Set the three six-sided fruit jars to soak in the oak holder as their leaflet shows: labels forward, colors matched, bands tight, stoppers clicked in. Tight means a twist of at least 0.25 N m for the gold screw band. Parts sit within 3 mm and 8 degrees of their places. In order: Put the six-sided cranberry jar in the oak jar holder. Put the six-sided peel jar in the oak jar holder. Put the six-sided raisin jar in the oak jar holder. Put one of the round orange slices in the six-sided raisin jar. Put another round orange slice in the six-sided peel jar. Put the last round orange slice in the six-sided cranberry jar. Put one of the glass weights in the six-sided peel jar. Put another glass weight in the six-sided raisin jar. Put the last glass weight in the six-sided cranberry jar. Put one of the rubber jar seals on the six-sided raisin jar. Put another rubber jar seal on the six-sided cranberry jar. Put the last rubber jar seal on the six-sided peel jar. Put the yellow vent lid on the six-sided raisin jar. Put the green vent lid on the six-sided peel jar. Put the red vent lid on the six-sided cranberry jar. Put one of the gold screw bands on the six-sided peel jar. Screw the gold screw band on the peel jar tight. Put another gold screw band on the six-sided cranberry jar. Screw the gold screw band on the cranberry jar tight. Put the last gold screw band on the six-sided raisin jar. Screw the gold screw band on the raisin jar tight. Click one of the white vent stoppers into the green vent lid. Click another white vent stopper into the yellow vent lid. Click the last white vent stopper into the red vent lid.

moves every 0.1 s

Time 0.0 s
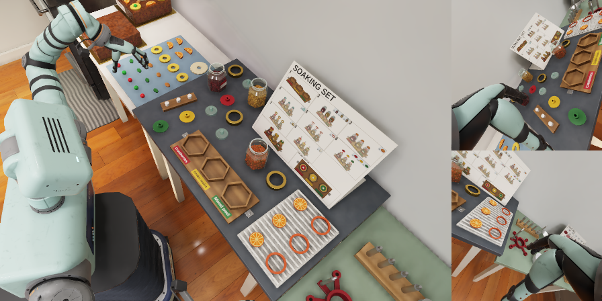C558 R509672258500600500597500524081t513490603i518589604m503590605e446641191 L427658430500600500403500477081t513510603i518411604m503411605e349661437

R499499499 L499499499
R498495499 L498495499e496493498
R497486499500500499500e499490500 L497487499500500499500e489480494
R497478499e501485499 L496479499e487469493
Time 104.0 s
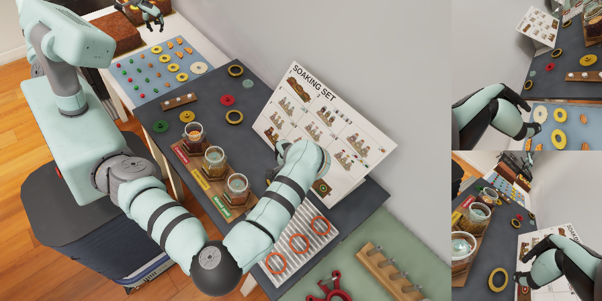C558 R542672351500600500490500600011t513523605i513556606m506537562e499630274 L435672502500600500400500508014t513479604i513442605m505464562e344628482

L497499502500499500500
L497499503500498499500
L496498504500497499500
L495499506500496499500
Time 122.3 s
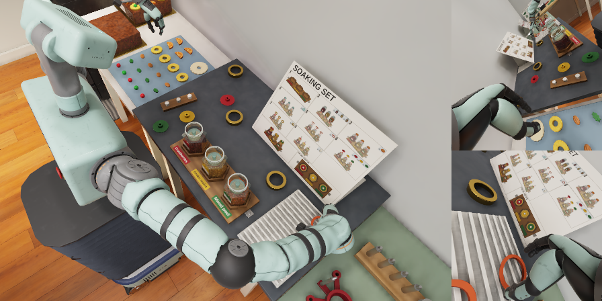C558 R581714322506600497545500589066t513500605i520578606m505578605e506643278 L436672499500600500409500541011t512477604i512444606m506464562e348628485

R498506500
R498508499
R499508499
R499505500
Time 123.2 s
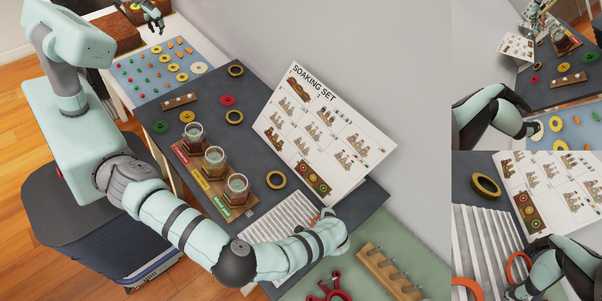C558 R581719322506600497545500589064t513501605i520578606m505577605e507646279 L436672499500600500409500541011t512477604i512444606m506464562e348628485

Ri500492500m500495500
Rt499505500i500497500m500495500
Rt499500500i500502500m500501500
Rt500503500i500502500m500499500
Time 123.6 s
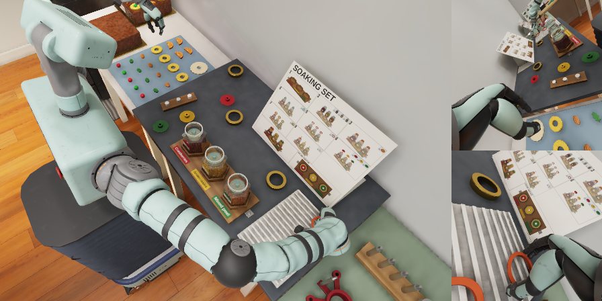C558 R581719322506600497545500589057t513504604i520574606m505574605e507646279 L436672499500600500409500541011t512477604i512444606m506464562e348628485

hold
Rt500503500i500499500m500498500
hold
Rt500502500i500498500m500498500
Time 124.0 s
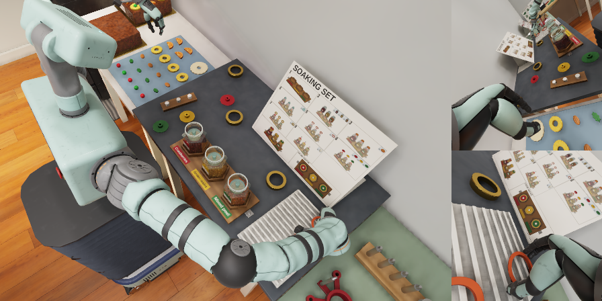C558 R581719322506600497545500589055t513506604i520574606m505573605e507646279 L436672499500600500409500541011t512477604i512444606m506464562e348628485

Rt500503500
Rm500498500
Ri500499500
Ri500499500m500498500
R499495500
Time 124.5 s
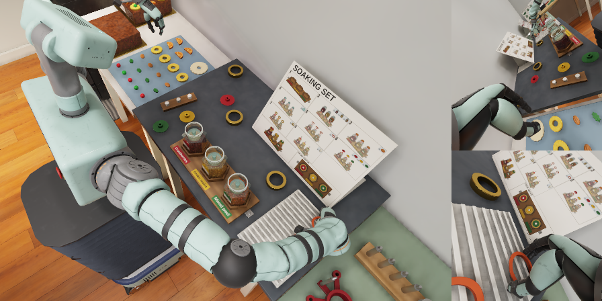C558 R581719322506600497545500589051t513508604i520572606m505572605e507646279 L436672499500600500409500541011t512477604i512444606m506464562e348628485

R499490500i500499500
R498483500
R496478501500498500500
R487477506501495501500
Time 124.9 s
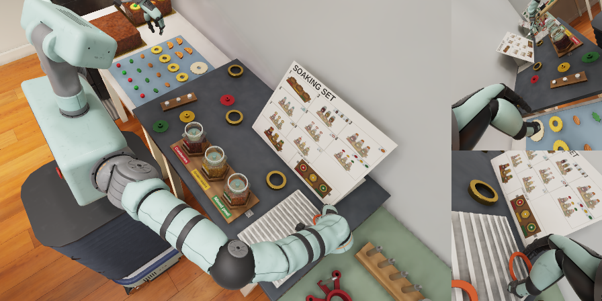C558 R580713322506600497544500590051t513508604i520572606m505571606e506643278 L436672499500600500409500541011t512477604i512444606m506464562e348628485

R478477512501493501500m500499500
R470478517500490501500
R463479520500487501500
R459479523501485501500
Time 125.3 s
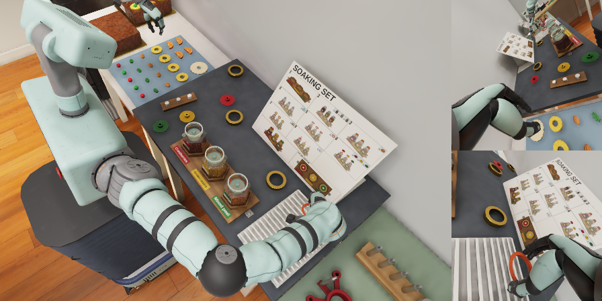C558 R568704329505600498530500595050t513508604i520572606m505571606e501636274 L436672499500600500409500541011t512477604i512444606m506464562e348628485

R458479524501484501500
R458479524500484502500
R458479523500485502500
R458478523501485502500
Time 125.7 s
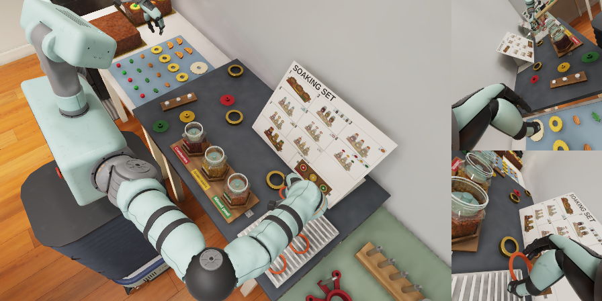C558 R550695340505600499508500600050t513508604i520572606m505571606e496631271 L436672499500600500409500541011t512477604i512444606m506464562e348628485

R458479524501484502500
R457482525500484502500
R457486525500484502500
R456491525501484502500
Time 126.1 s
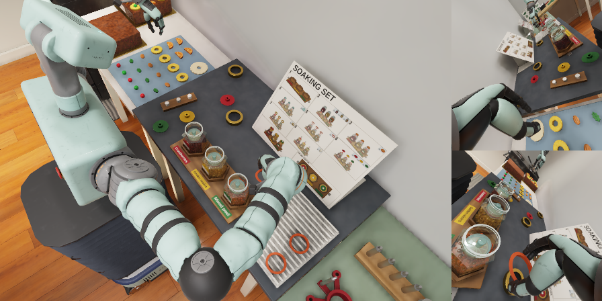C558 R532688351503600500484501599050t513508604i520572606m505571606e494629271 L436672499500600500409500541011t512477604i512444606m506464562e348628486

R454495525500484502500
R454497526500483501500
R455497526500483501500
R457497524500484502500e518506516
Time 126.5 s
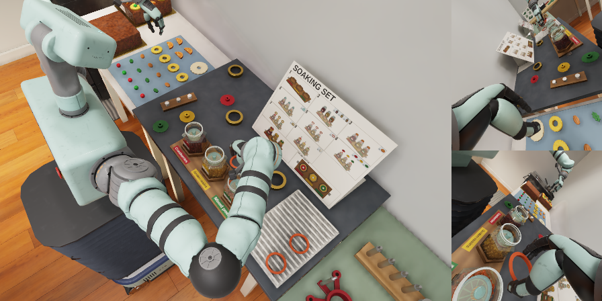C558 R512686362502600500460501592050t513508604i520572606m505571606e499632274 L436672499500600500409500541011t512477604i512444606m506464562e348628486

R460497522501486502500
R466499519501488502500
R474501514500490501500
R483504509500494501500
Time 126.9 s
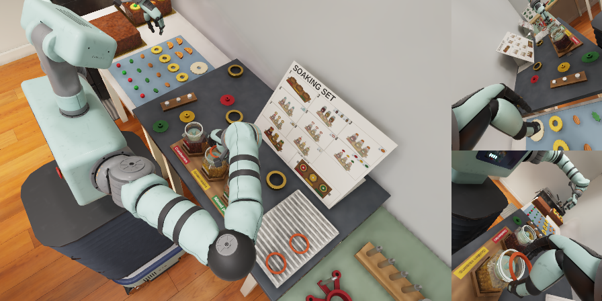C558 R498686371501600500444500583050t513508604i520572606m505571606e506634281 L436672500500600500409500541011t512477604i512444606m506464562e348629485

R490506504500497501500
R496504501
hold
R499499499501500500500
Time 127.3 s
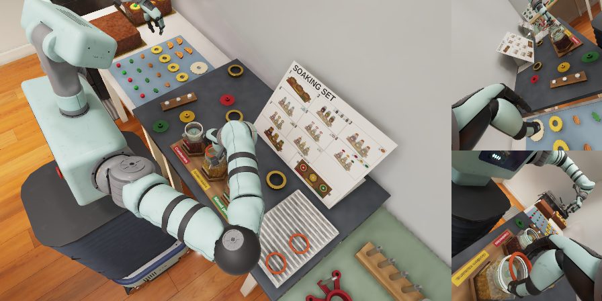C558 R495689372500600500442500581050t513508604i520572606m505571606e508635283 L436672499500600500409500541011t512477604i512444606m506464562e348629485

hold
hold
L500499499
hold
R500499499
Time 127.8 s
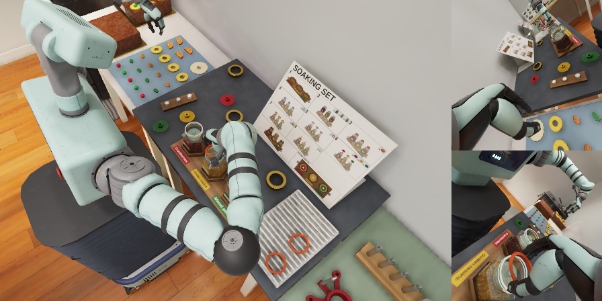C558 R495689372500600501442499581050t513508604i520572606m505571606e508635282 L436672499500600500409500541011t512477604i512444606m506464562e348629486

R500499498
R500499498
hold
hold
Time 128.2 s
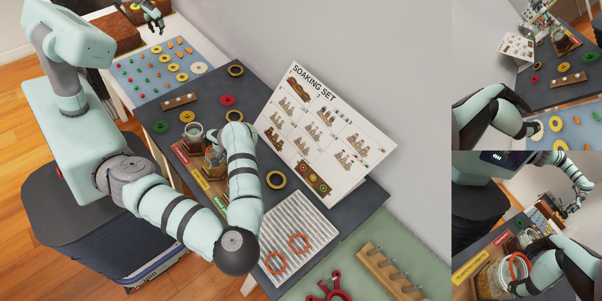C558 R496689372500600501442499581050t513508604i520572606m505571606e507635282 L436672499500600500409500541011t512477604i512444606m506464562e348629486

R499501499
R499503498
R499504498
R499505499
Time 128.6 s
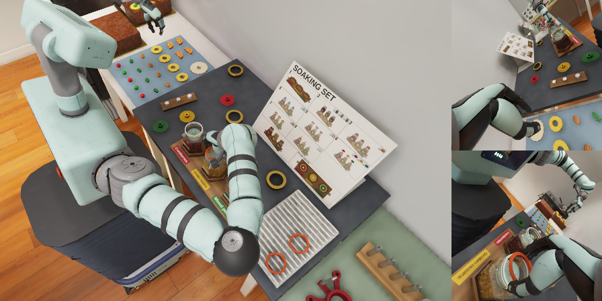C558 R495691372500600501442499581050t513508604i520572606m505571606e507636282 L436672499500600500409500541011t512477604i512444606m506464562e348629486

R499504499
R499502499
Rt500498500i500501500m500501500
Rt500494500i500505500m500505500
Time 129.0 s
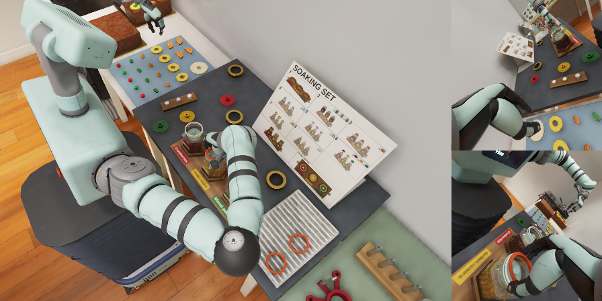C558 R495692372500600500442499581052t513507604i520572606m505571606e508636282 L436672499500600500409500541011t512477604i512444606m506464562e348629486

R499499499t500492500i500507500m500508500
Rt500493500
hold
hold
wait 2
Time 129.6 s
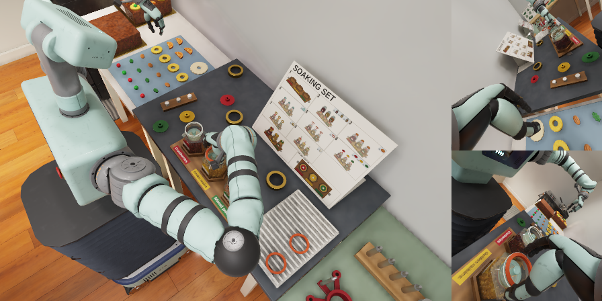C558 R495692372500600500442499581066t513500604i520578606m505579606e508636282 L436672499500600500409500541011t512477604i512444606m506464562e348629486

R499493499
R500487499
R501480496499501500500
R504475491500503499500
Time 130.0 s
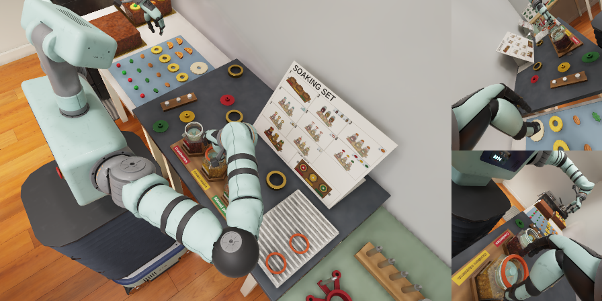C558 R496687371500600500442500582067t513499604i520579606m505579606e507634281 L436673499500600500409500541011t512477604i512444606m506464562e348629486

R513483477500508499500
R521495464500514500500
R524502457501517500500
R526504454500517499500
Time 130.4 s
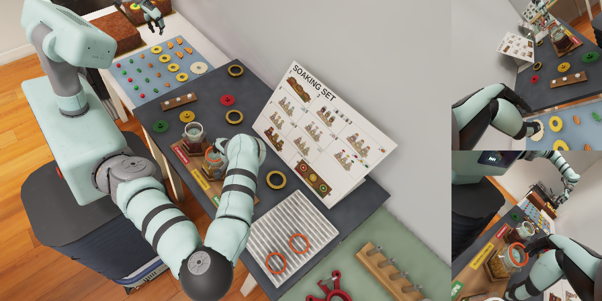C558 R504684358501600501458499591067t513499604i520579606m505579606e492628269 L436672499500600500409500541011t512477604i512444606m506464562e348629485

R526504455500517499500
R526504456500517499500
R526504456499516499500
R526505456499516499500
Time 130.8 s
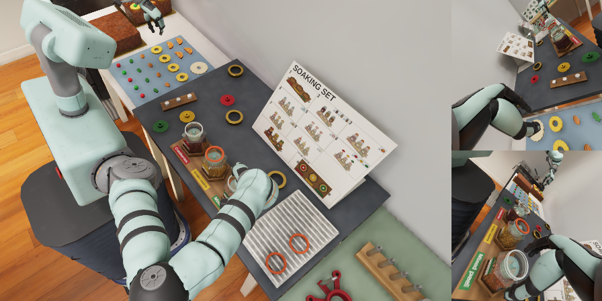C558 R516686338502600501483499599067t513499604i520579606m505579606e475622262 L436672499500600500409500541011t512477604i512444606m506464562e348629486

R525508456499517498500
R525512457499517498500e486504492
R524518459499515499500e493510492
R522524462499514499500
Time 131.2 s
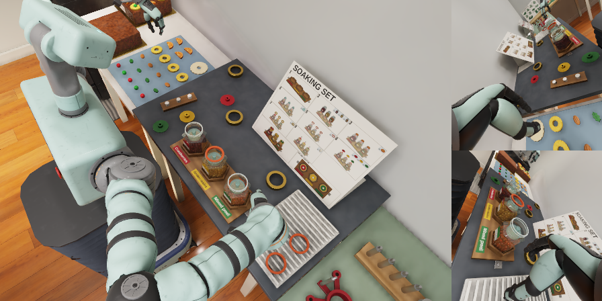C558 R527692319504600500508499600067t513499604i520579606m505579606e468623259 L436672499500600500409500541011t512477604i512444606m506464562e348628486

R522527463499515499500
R522526463499515499500e504510497
R521525464499514499500e504515495
R519524467499512498500e506515497
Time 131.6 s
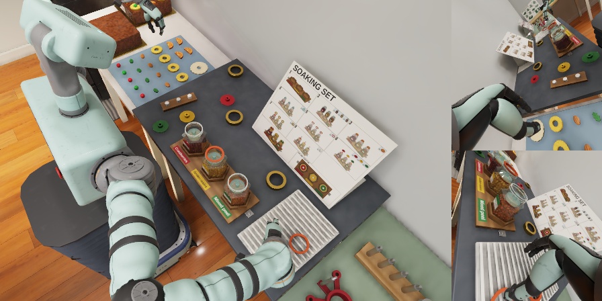C558 R536703303504600499529499596067t513499604i520579606m505579606e469627258 L436672499500600500409500541011t512477604i512444606m506464562e348628486

R516521474499510498500e507512498
R512518481499508499500e507511499
R507514489499505500500e505508499
R503510495e506505501
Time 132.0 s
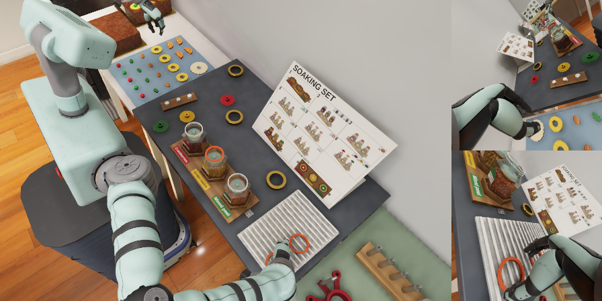C558 R542712294505600498541500591067t513499604i520579606m505579606e472632257 L436672499500600500409500541011t512477604i512444606m506464562e348628486

R501504498499501499500
hold
hold
hold
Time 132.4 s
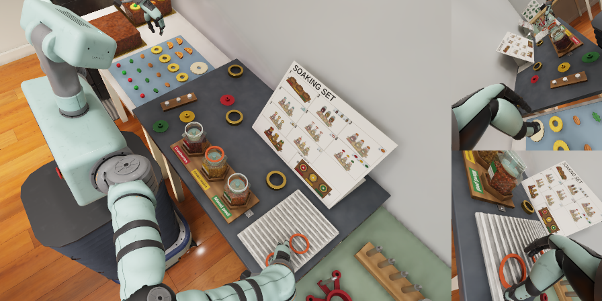C558 R542714293506600497542500591067t513499604i520579606m505579606e472632257 L436672499500600500409500541011t512477604i512444606m506464562e348629486

hold
R499499500
R499499501
hold
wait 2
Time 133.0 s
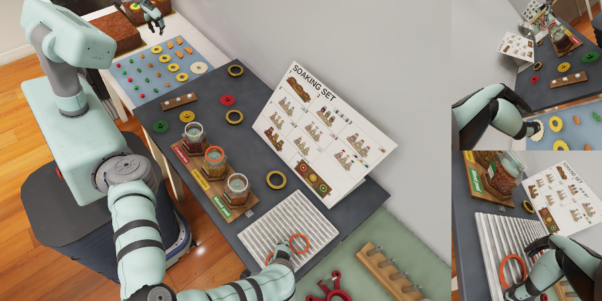C558 R542714294506600497542500591067t513499604i520579606m505579606e472632257 L436672499500600500409500541011t512477604i512444606m506464562e348629486

R498502500
R498506500
R498507500
R499507499
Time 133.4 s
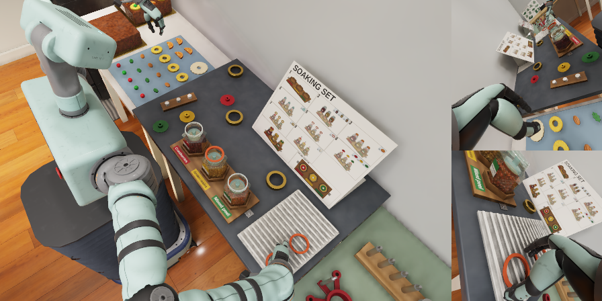C558 R542716294506600497541500591067t513499604i520579606m505579606e473633257 L436672499500600500409500541011t512477604i512444606m506464562e348629486

R499505500
R499503500
R499501500
R499500500
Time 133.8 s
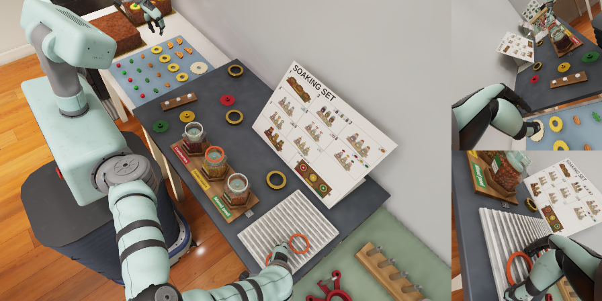C558 R542719294506600497542500591067t513499604i520579606m505579606e474633257 L436672499500600500409500541011t512477604i512444606m506464562e348629486

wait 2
Rt500503500i500499500m500498500
Rt500505500i500494500m500495500
Rt500505500i500492500
Rt500505500i500497500m500495500
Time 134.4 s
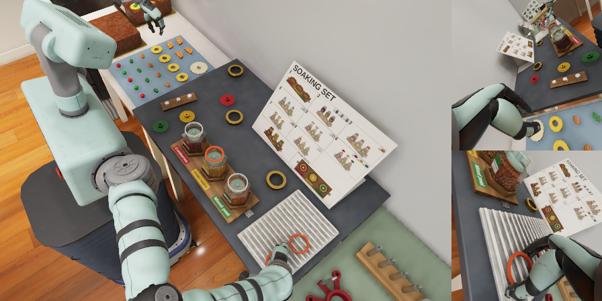C558 R542719294506600497541500591059t513503604i520574606m505575606e474633257 L436672499500600500409500541011t512477604i512444606m506464562e348629486

Rt499500500i500497500m500500499
Rt500503501i500501500m500499500
Rt500503500
Rt500504500i500501500m500498500
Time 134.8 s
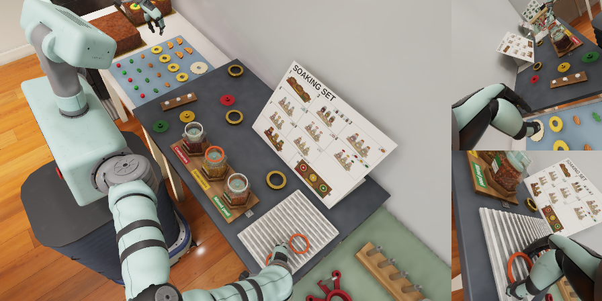C558 R542719294506600497541500591056t513505605i520574606m505574605e474633257 L436672499500600500409500541011t512477604i512444606m506464562e348629486

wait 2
Ri500499500m500497500
Rt500502500m500498500
hold
R499498499t500502500i500499500
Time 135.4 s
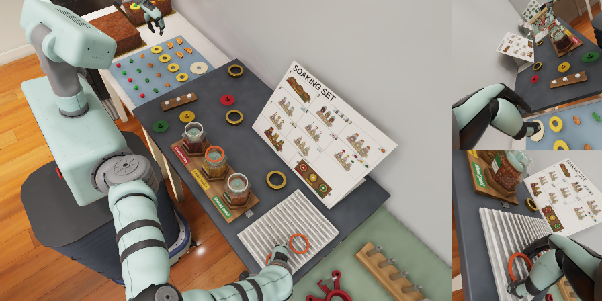C558 R542719294506600497541500591053t513507605i520573606m505572605e474633257 L436672499500600500409500541011t512477604i512444606m506464562e348629486

R499494499m500499500
R499490500
R498484501
R497478503501499500500
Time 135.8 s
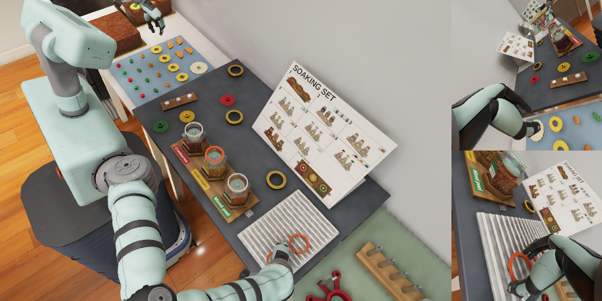C558 R542714294506600497541500591052t513508605i520572606m505572605e472632257 L436672499500600500409500541011t512477604i512444606m506464562e348629486

R493476511501496500500
R488475520500494501500
R482475528500492501500
R479475535501490501500
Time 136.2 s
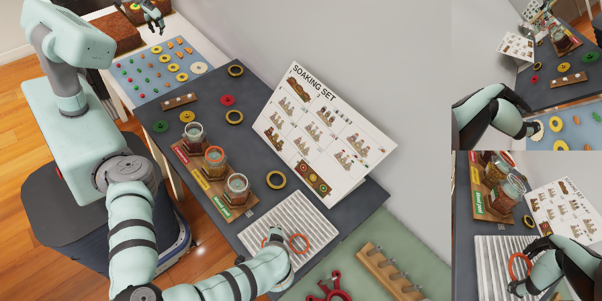C558 R536703304506600498532500595052t513508605i520572606m505572605e468629257 L436672499500600500409500541011t512477604i512444606m506464562e348629486

R477474538501489501500
R476474538501489501500
R476474539501488501500
R476474540501488501500
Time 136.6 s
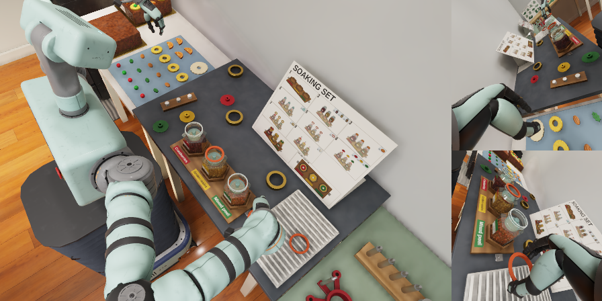C558 R526692321505600499515500599052t513508605i520572606m505572605e467626257 L436672499500600500409500541011t512477604i512444606m506464562e348629486

R476479541501488501500
R475485543501488501500
R474491544501487501500
R473495545501487501500
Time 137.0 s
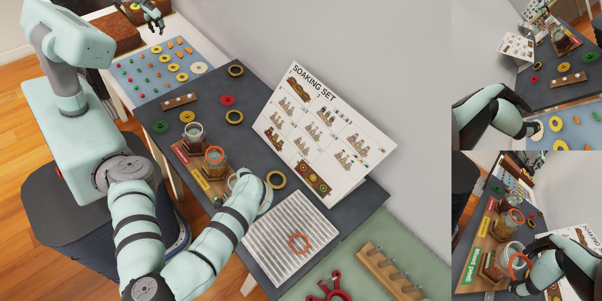C558 R515687340504600499496501600052t513508605i520572606m505572605e473626260 L436672499500600500409500541011t512477604i512444606m506464562e348629486

R473498545501487502500
R473498545501487501500
R473498545501487501500
R473498545501487501500
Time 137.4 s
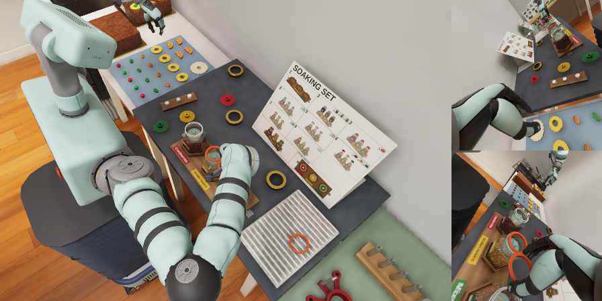C558 R504687360503600500477501597052t513508605i520572606m505572605e489628267 L436672499500600500409500541011t512477604i512444606m506464562e348629486

R472498544501487501500
R470497544501487501500e543508541
R468497543501487501500
R467497541501487501500
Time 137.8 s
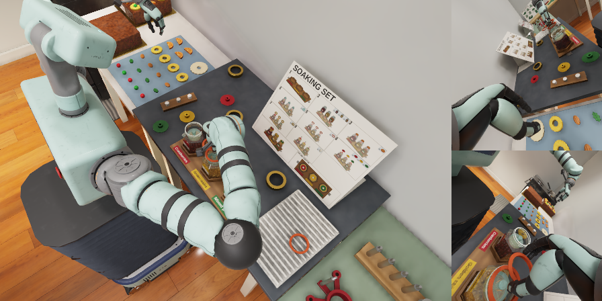C558 R491686379502600500459501591051t513508605i520572606m505572605e508631284 L436672499500600500409500541011t512477604i512444606m506464562e348628486

R468498539500488501500
R470498536500488501500
R474500530501490501500e516502546
R480502523501493501500
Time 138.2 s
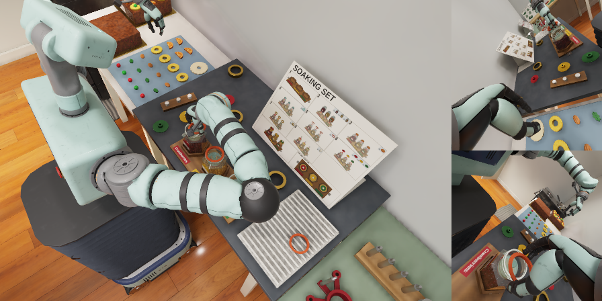C558 R479686394500600499445501583051t513508605i520572606m505572605e519633306 L436673500500600500409500541011t512477604i512444606m506464562e348628486

R487505514501495501500
R493506506501497500500
R496504501
hold
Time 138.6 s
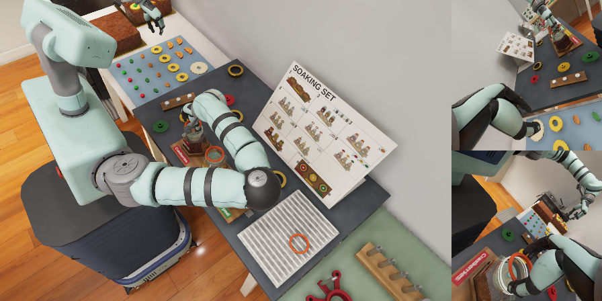C558 R476689397500600500442500581051t513508605i520572606m505572605e521635313 L436672499500600500409500541011t512477604i512444606m506464562e348628485

hold
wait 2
R500499499
R500499498
hold
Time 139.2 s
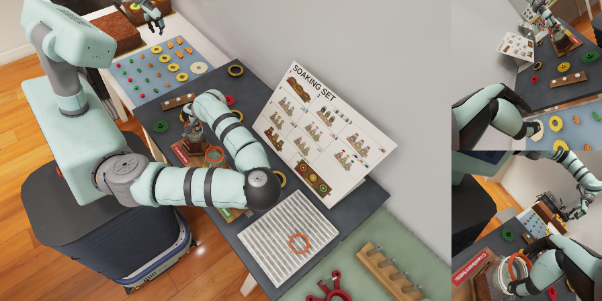C558 R476689397500600500442500581051t513508605i520572606m505572605e521635313 L436673500500600500409500541011t512477604i512444606m506464562e348628485

hold
hold
R500501498
R501503497
R500504497
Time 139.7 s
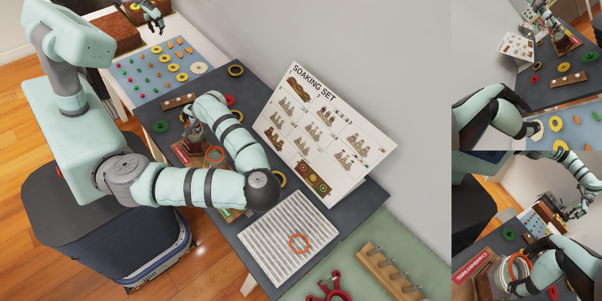C558 R477690397500600500442500581051t513508605i520572606m505572605e521635313 L436673500500600500409500541011t512477604i512444606m506464562e348628485

R500505498
R500504499
R499502499
R499501499t500498500i500501500m500501500
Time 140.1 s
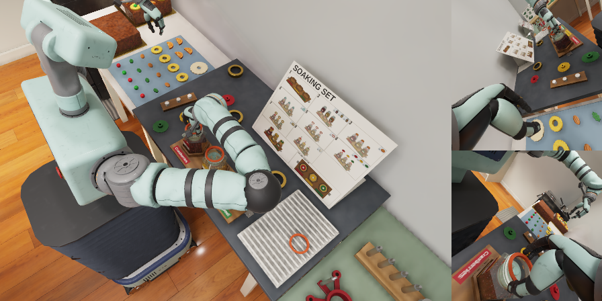C558 R477692396500600500442500581051t513508605i520572606m505572605e521637313 L436673500500600500409500541011t512477604i512444606m506464562e348628485

Rt500494500i500504500m500505500
Rt500492500i500506500m500507500
Ri500506500
hold
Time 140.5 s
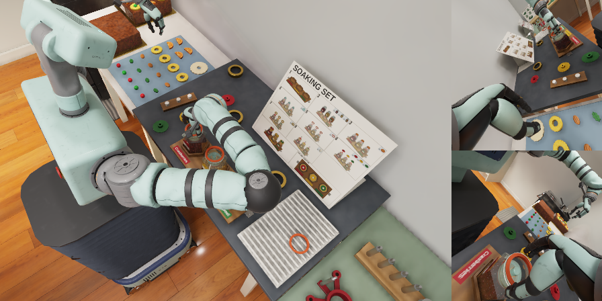C558 R477692396500600500442500581064t513501605i520578606m505578605e521637313 L436673500500600500409500541011t512477604i512444606m506464562e348628485

hold
hold
R500493499
R500487499
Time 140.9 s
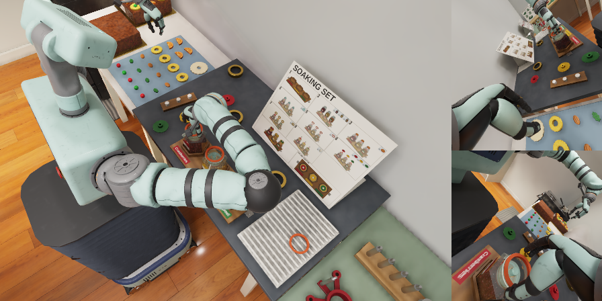C558 R477690397500600500442500581066t513500605i520579606m505579605e521636313 L436673500500600500409500541011t512477604i512444606m506464562e348628485

R499486498
R499487498
R499492499
hold
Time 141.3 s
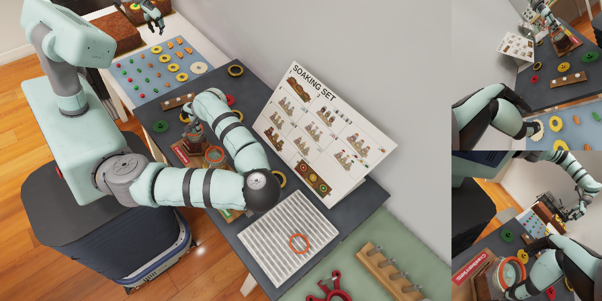C558 R477686396500600500442500581066t513500605i520579606m505579605e520634312 L436673500500600500409500541011t512477604i512444606m506464562e348628485

hold
hold
B500498500
B500490500
R500498498 B501479500
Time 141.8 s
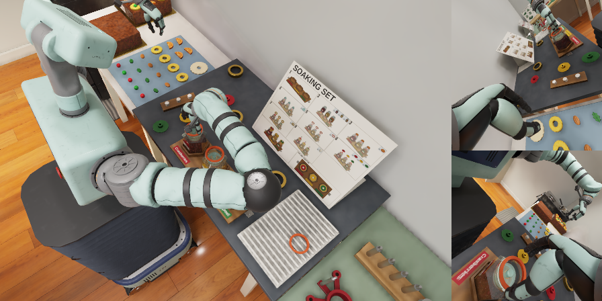C558 R477686396500600500442500581066t513500605i520579606m505579605e521634311 L437673499500600500409500541011t512477604i512444606m506464562e349628484

B501468500
B501458500
B502449501
B502443501
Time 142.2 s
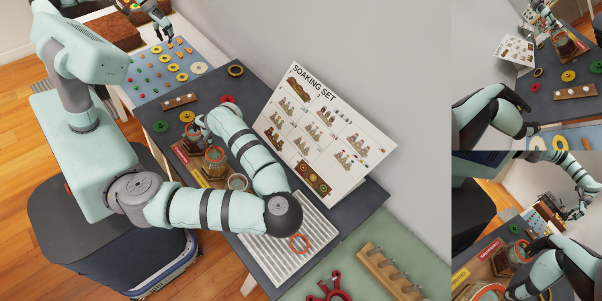C558 R489686381500600500442500581066t513500605i520579606m505579605e532634296 L448672484500600500409500541011t512477604i512444606m506464562e360628470

R500499499 B502439500
B502436500
B502434500
B502435500
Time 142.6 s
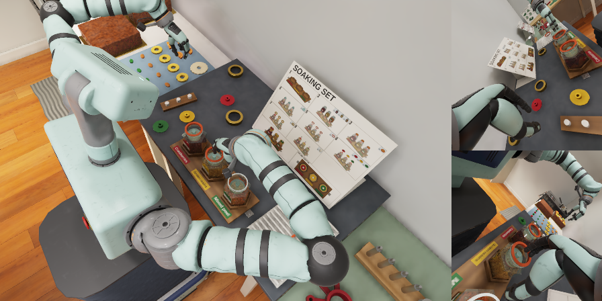C558 R506686359500600500442500581066t513500605i520579606m505579605e549634275 L465673462500600500409500541011t512477604i512444606m506464562e377628448

B502439501
B501445501
B501452500
B501460500
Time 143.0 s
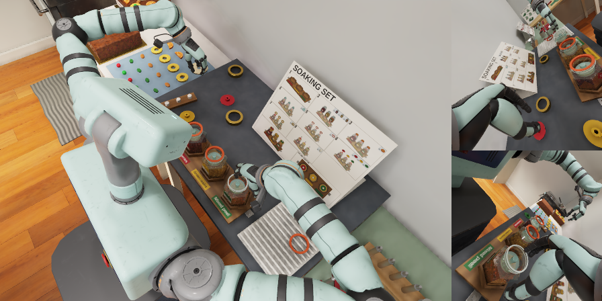C558 R521686339500600500441500581066t513500605i520579606m505579605e564634255 L481672442500600500409500541011t512477604i512444606m506464562e392628428

B501470500
B501480500
hold
hold
